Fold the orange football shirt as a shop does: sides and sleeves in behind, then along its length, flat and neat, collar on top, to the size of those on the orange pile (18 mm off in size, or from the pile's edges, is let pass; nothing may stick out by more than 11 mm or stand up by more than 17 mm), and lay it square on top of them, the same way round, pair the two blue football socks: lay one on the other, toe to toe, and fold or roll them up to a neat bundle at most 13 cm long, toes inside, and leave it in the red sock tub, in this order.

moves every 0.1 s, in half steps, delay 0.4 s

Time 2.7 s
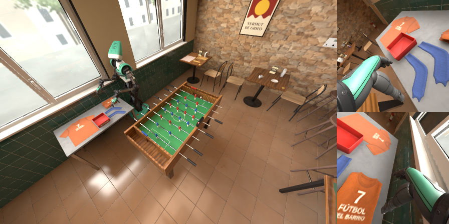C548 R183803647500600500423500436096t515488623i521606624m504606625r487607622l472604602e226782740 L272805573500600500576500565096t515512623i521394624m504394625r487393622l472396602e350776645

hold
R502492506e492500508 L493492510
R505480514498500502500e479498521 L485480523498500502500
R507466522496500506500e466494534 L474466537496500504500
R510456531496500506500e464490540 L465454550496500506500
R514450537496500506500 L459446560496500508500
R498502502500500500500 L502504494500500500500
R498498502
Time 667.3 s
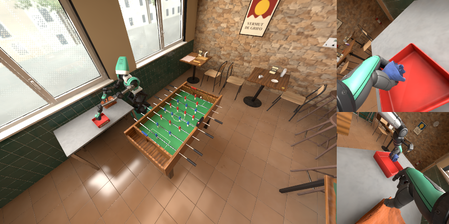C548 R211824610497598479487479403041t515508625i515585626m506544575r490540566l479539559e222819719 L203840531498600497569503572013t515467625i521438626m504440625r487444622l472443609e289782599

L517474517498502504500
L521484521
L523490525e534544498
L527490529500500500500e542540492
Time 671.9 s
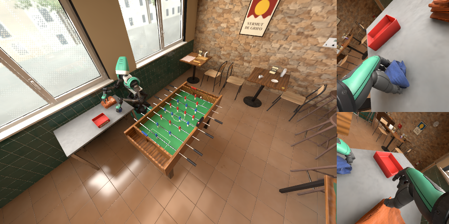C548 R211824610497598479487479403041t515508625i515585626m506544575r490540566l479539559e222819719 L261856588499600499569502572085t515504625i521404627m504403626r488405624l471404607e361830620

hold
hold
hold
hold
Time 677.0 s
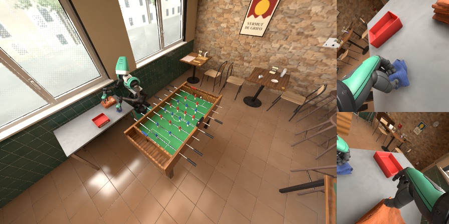C548 R211824610497598479487479403041t515508625i515585626m506544575r490540566l479539559e222819719 L263853590502600502564497577017t515467622i521436624m504434624r488437622l472435609e359831621

hold
Lt500502500l500501500
L500502500t500501500
hold
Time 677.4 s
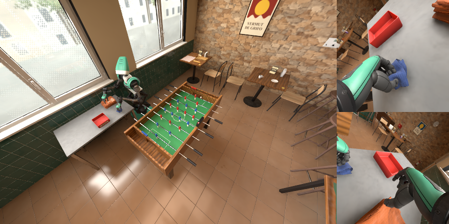C548 R211824610497598479487479403041t515508625i515585626m506544575r490540566l479539559e222819719 L263853590502600502564497577019t515470624i521436625m504435625r488440622l472437609e359831621

L500504502
L500504502
L500504500t500501500
L500504500
hold
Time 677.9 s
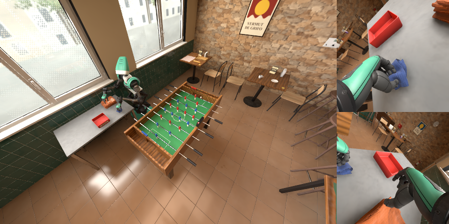C548 R211824610497598479487479403041t515508625i515585626m506544575r490540566l479539559e222819719 L263853590502600502564497577020t515471624i521436625m504435625r488440622l472438609e359831621

L502502500
Li500499501
L500502500
hold
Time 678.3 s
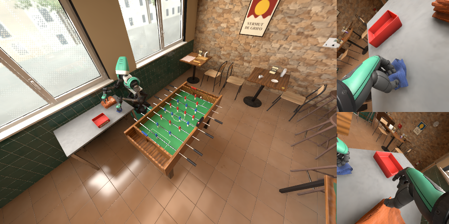C548 R211824610497598479487479403041t515508625i515585626m506544575r490540566l479539559e222819719 L263854590502600502564497577021t515471624i521436625m504435625r488440622l472438609e359831622

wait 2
Lt501492499i500504499m500502500
L500502500t502479494i499511497m500506499
Lt504467486i499518494m500510497
Lt504466483i499519492m501511496r500502500l500502500
L500502500i500518492m501510496r500503500l500503500
Li500519492r500503500
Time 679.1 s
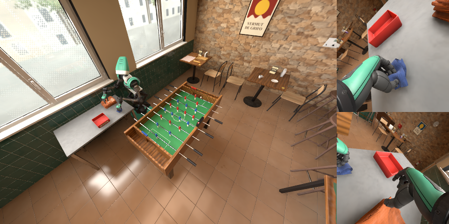C548 R211824610497598479487479403041t515508625i515585626m506544575r490540566l479539559e222819719 L263855590502600502564497577011t516465623i521439625m504437625r488440622l472438609e359831622

L500502500t504472485i499521492m500510497r500503500l501503500
Lm500511496
L500504502t504472484r500502500l500502500
Lt504471483i499523490m500512495r500503500l500503500
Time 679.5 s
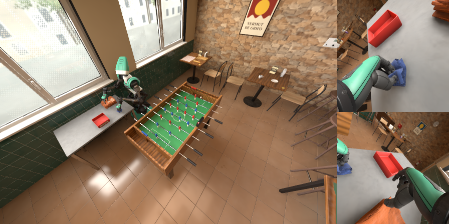C548 R211824610497598479487479403041t515508625i515585626m506544575r490540566l479539559e222819719 L263855590502600502564497577002t517457621i523440625m505440624r488443622l472441609e359831622

hold
hold
hold
Lt506470483
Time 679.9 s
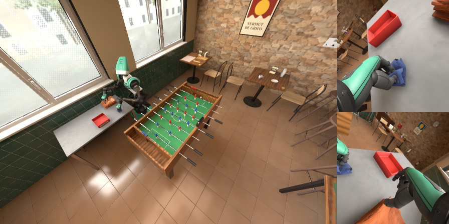C548 R211824610497598479487479403041t515508625i515585626m506544575r490540566l479539559e222819719 L263855590502600502564497577001t515457621i519440625m504441625r488445622l472443609e359831622

hold
L502504498m502512495
Li503524490
hold
Lr500501500l500501500
hold
Lt503469483i494522491m500512495
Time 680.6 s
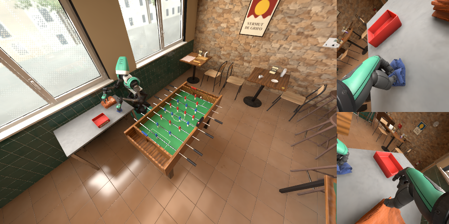C548 R211824610497598479487479403041t515508625i515585626m506544575r490540566l479539559e222819719 L263855590502600502564497577001t515457621i519440625m504441625r488447622l473445609e360831622

hold
Li496524490r500501500l500501500
Lt505469482i504526489m501512494
Lr500501500l500501500
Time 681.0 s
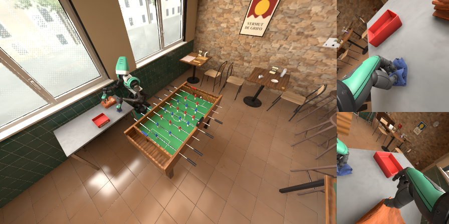C548 R211824610497598479487479403041t515508625i515585626m506544575r490540566l479539559e222819719 L263855590502600502564497577000t517457621i524441625m505443625r488448622l472446609e360831622

hold
hold
L498496500
L498492502
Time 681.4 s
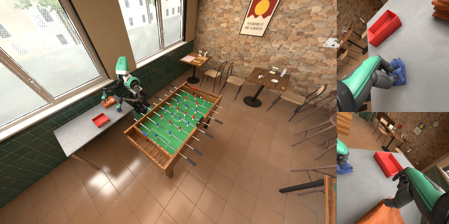C548 R211824610497598479487479403041t515508625i515585626m506544575r490540566l479539559e222819719 L263855590502600502564497577000t517456622i518440626m504443625r488449622l472447609e360831622

L496488500
L496482498502500500500r500501500
L496476498
L494476496
L492476494m500512494
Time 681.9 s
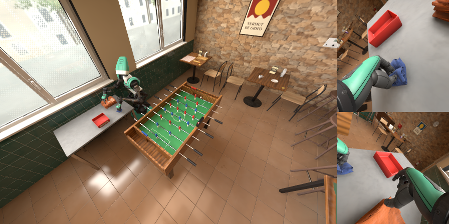C548 R211824610497598479487479403041t515508625i515585626m506544575r490540566l479539559e222819719 L263854590502600502564497577000t517456622i519439626m504443625r488449622l472447609e359831622

L492474494502500498500
L490476492
L489478489l500501500
L491480490m502511495
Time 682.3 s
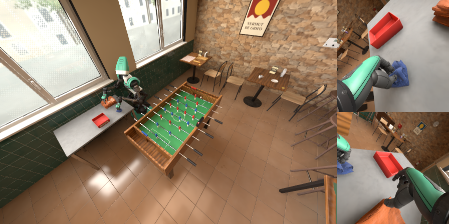C548 R211824610497598479487479403041t515508625i515585626m506544575r490540566l479539559e222819719 L262850590502600503564496577000t517456622i519439626m504443625r488450622l472447609e357831620

L493482490
L492486492500500498500
L492490494t503469481i500527488
Lm501512494
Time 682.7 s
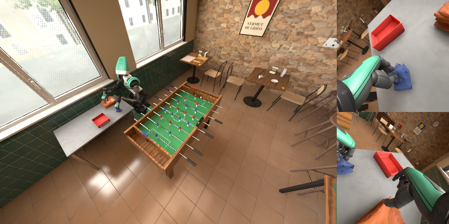C548 R211824610497598479487479403041t515508625i515585626m506544575r490540566l479539559e222819719 L260845588503600504564495577000t517456622i519439626m503445625r488450622l472447609e352831618

L498498500
hold
hold
L496496496502500500500
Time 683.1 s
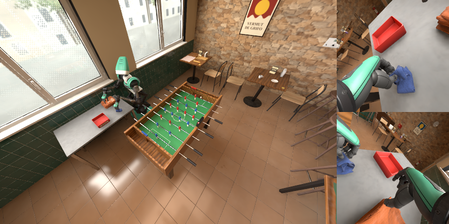C548 R211824610497598479487479403041t515508625i515585626m506544575r490540566l479539559e222819719 L258842586504600504564494577000t518456622i520440626m504444625r488450622l472448609e348830616

L492492492502498500500
L489490487502498498500
L487490483502498498500
L485492481502498498500
L485492481502496498500
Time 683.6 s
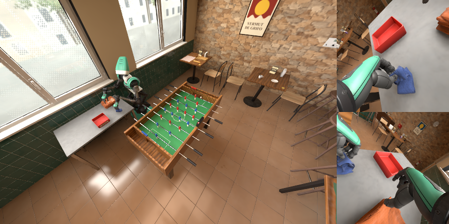C548 R211824610497598479487479403041t515508625i515585626m506544575r490540566l479539559e222819719 L257841585504600505564494577000t518456622i521440626m505444625r488450622l472448609e347830615

L483494479504496498500
L481496477504498498500
L479500475504498496500
L479504473504498494500
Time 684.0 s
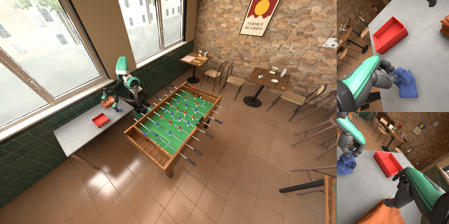C548 R211824610497598479487479403041t515508625i515585626m506544575r490540566l479539559e222819719 L254840582505600507562492578000t518456622i521440626m505444625r488450622l472448609e341829613

L479510473506498494500
L479514473506498496500
L479518475506498496500t503468481
L481518475506498494500
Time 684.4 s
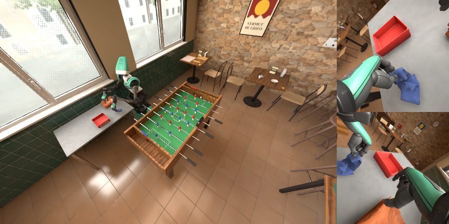C548 R211824610497598479487479403041t515508625i515585626m506544575r490540566l479539559e222819719 L250839577507599510560487579000t518456622i521440626m505444625r488450622l472448609e335827610

L485518479506498494500
L487518481506500496500
L489520483506500496500
L489522485506500496500
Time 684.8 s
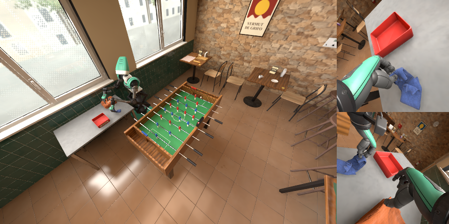C548 R211824610497598479487479403041t515508625i515585626m506544575r490540566l479539559e222819719 L246842572511598515559481579000t518456622i521440626m505444625r488450622l472448609e329825608

L491520488504500496500
L493518490504500496500
L494516494
L496514496502500498500
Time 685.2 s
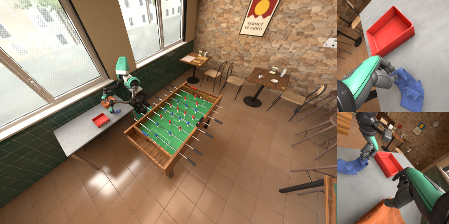C548 R211824610497598479487479403041t515508625i515585626m506544575r490540566l479539559e222819719 L243846568514597520558476578000t518456622i521440626m505444625r488450622l472448609e326824607

hold
L500502498
hold
hold
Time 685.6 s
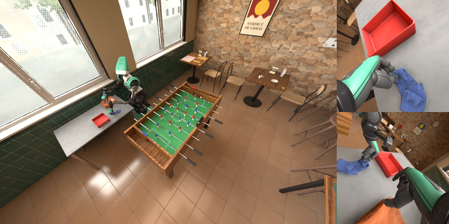C548 R211824610497598479487479403041t515508625i515585626m506544575r490540566l479539559e222819719 L242850566517596523557472577000t518456622i521440626m505444625r488450622l472448609e324822606

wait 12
R508502500500502500500t500505500i500495500 L500498500504500498500
R518506499500504498500t500511500i500490500 L500498500506500496500
R526510495500506496500t500512500i500488500 L498498498506500494500
R530512494500508496500t500510500i500488500 L498500496508500494500
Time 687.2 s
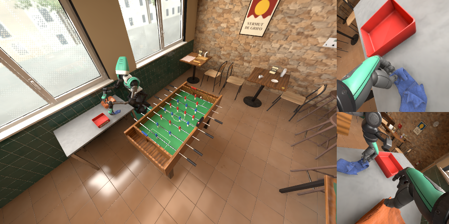C548 R211824610497598479487479403041t515508625i515585626m506544575r490540566l479539559e222819719 L242851566517596523557471577000t518456622i521440626m505444625r488450622l472448609e323822606

R534514492502510498500t500509500i500488500 L498500496510498493500
R536516492502512496500t500509500i499495500 L498498496510498493500
R537520488500512494500t500502500i499497500 L498500498510500493500e485482485
R535522482500512494500t501509497i501489497m500500499r500500499l500500499 L500500498510500491500
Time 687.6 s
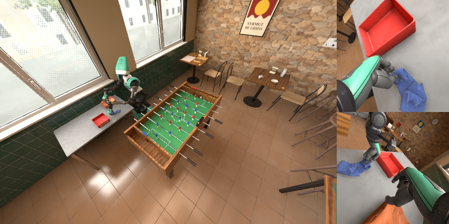C548 R216826609498598479482479404024t515519625i515573626m506544575r490540566l479539559e225821718 L241851566521594528556465575000t518456622i521440626m505445625r488450622l472448609e321820605

R533526478502512494500t500502500i500497500m500500499r500500501l501500500
R531530476502512494500t501507498i501493498r500500499 L500498500502500498500
R529532473500512494500t501514496i502489496m500500497r500500497l500500498
R529532471500512492500t500498500i500502500m500500501r500501500l500500501
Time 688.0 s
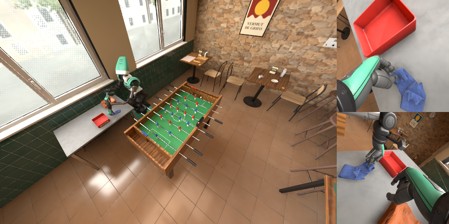C548 R223830606500598480473481406013t515526624i515565625m506543574r490540566l479539559e230824716 L241851565526590536553456572000t518456622i521440626m505445625r488450622l472448609e317817602

R529534471500512492500t499496502i499506502r500500501l500500501e513504479
R527534471502512492500i498510503e499496482 L500500500
R523534471502510494500e493490482
R521530473500510494500e491488482
